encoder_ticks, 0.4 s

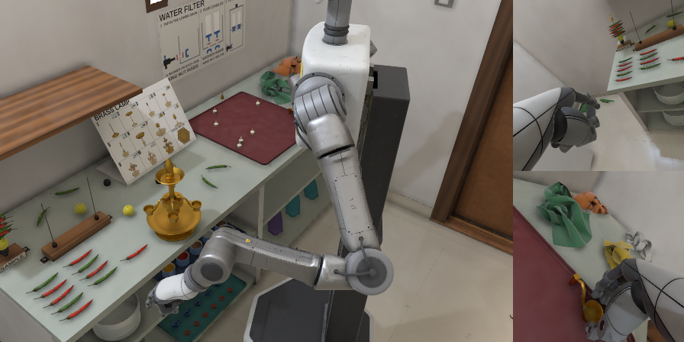R joints -28 65 -22 85 20 -57 129, 192 -773 39, 0 1 -100, -21 -98 -1, 37, tips 14 24 134, 26 77 135, 6 77 135, -11 43 71. L joints -31 39 19 126 39 -63 12, 343 561 205, 0 0 -100, -99 -17 0, 0, tips 27 -85 102, 31 -119 131, 6 -43 70, -11 -41 64. Torso joints 915. Base. Camera 26 1246 1189, 14 -79 -60, -98 -20 2
1728,2792,1798,3019,2280,1396,3517,37,14,24,134,26,77,135,6,77,135,-11,43,71,1696,2492,2270,3481,2488,1332,2184,0,27,-85,102,31,-119,131,6,-43,70,-11,-41,64,915,0,0,2048

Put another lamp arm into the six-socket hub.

1736,2783,1793,3007,2272,1399,3517,16,15,38,131,25,70,134,6,71,133,-11,43,69,1696,2492,2269,3481,2488,1332,2184,0,27,-85,103,31,-118,131,6,-43,69,-11,-41,65,915,0,0,2048
